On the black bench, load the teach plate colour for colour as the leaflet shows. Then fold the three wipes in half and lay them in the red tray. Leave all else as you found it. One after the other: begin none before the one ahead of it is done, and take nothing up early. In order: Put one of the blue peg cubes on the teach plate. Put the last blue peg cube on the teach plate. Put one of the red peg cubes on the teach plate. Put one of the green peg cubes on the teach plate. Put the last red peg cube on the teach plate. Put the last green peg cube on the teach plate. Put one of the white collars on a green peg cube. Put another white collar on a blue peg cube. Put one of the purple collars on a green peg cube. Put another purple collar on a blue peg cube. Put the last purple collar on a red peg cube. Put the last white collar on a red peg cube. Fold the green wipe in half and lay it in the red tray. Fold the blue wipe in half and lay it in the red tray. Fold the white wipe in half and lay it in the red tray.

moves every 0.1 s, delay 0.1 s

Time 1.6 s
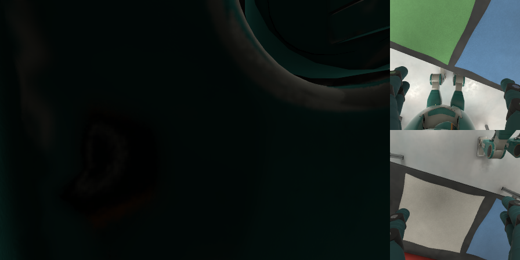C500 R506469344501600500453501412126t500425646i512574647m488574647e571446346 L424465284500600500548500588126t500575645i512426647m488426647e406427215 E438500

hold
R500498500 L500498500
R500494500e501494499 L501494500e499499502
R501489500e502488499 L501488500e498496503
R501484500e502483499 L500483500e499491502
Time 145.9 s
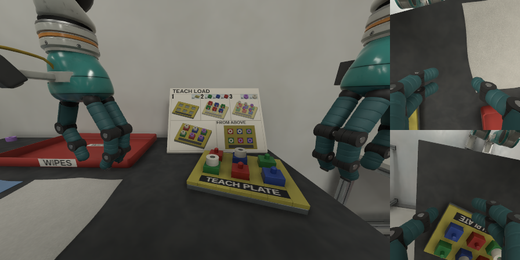C515 R552525294500600500403500475047t500467645i512531647m488531647e613448254 L454526304500600500404500526047t500532646i512469647m488468647e388450276 E505515

hold
hold
hold
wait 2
B500502501
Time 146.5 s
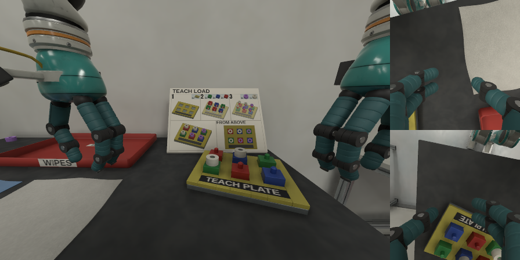C515 R552525294500600500403500475047t500467645i512531647m488531647e613448254 L453526303500600500404500526047t500532646i512469647m488468647e386450275 E505515

B501505503
B502509505
B502513507
B502517509
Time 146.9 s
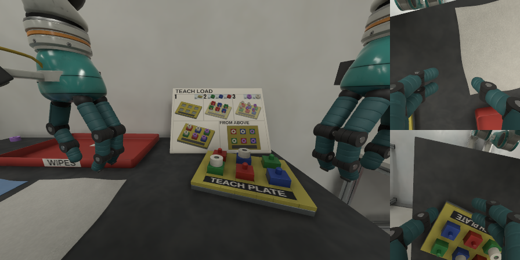C515 R552526294500600500403500475047t500467645i512531647m488531647e613448254 L453526303500600500404500526047t500532646i512469647m488468647e386450275 E505515

B502520512
B502524514
B503526515
B503529516
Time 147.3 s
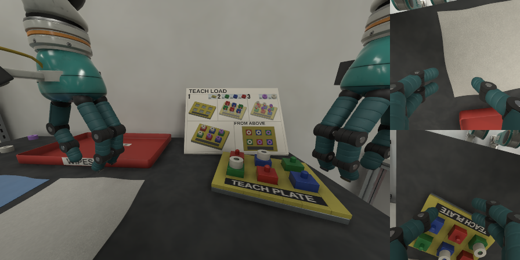C515 R552526294500600500403500475047t500467645i512531647m488531647e615448253 L453526303500600500404500526047t500532646i512469647m488468647e388450275 E505515

B504531517
B504533518
B504535520
B504537521
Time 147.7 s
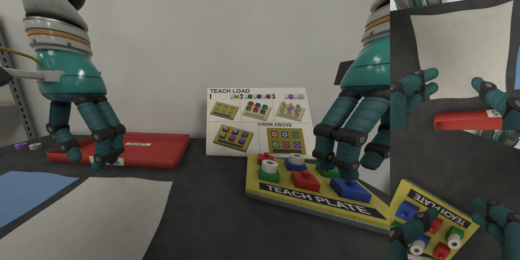C515 R552526294500600500403500475047t500467645i512531647m488531647e615448253 L453526303500600500404500526047t500532646i512469647m488468647e388450275 E505515

B504537521
B504537521
B504538522
B504538522
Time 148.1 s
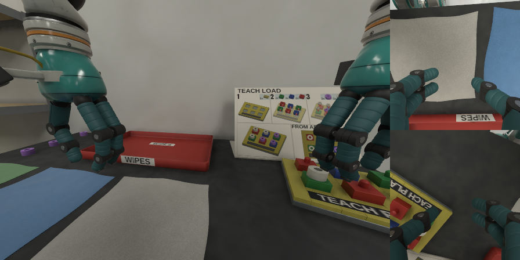C515 R552526294500600500403500475047t500467645i512531647m488531647e616448253 L453526303500600500404500526047t500532646i512469647m488468647e389450275 E505515

B504538521
B504537520
B504535520
B503533519
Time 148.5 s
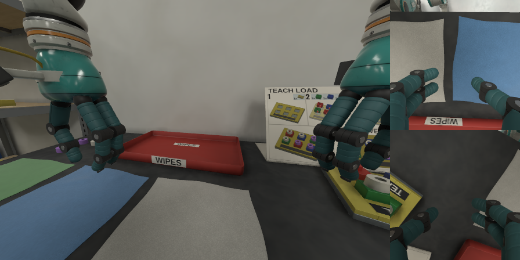C515 R552525294500600500403500475047t500467645i512531647m488531647e613448254 L453526303500600500404500526047t500532646i512469647m488468647e386450275 E505515

B503531518
B503529516
B503526515
B503523513
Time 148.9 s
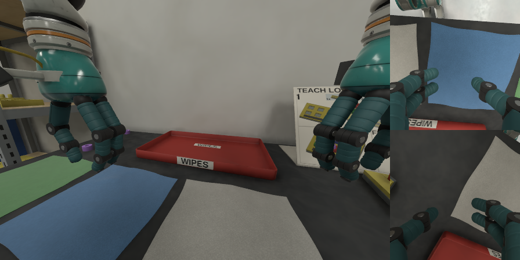C515 R552525294500600500403500475047t500467645i512531647m488531647e615448253 L453526303500600500404500526047t500532646i512469647m488468647e388450275 E505515

B503520511
B502517509
B501513508
B501510506
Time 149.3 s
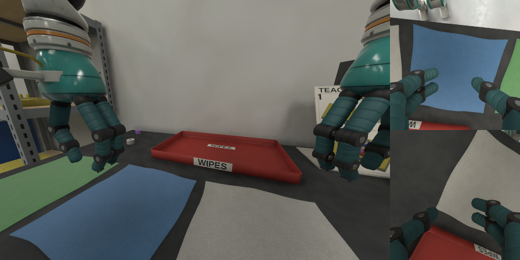C515 R552525294500600500403500475047t500467645i512531647m488531647e614448254 L453526303500600500404500526047t500532646i512469647m488468647e387450275 E505515

B501506503
hold
B501502502
B503506504
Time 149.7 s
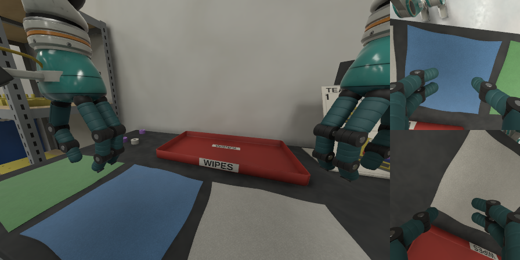C515 R552526294500600500403500475047t500467645i512531647m488531647e613448254 L453526303500600500404500526047t500532646i512469647m488468647e386450275 E505515

B506511507
B509515510
B511519512
B513523514
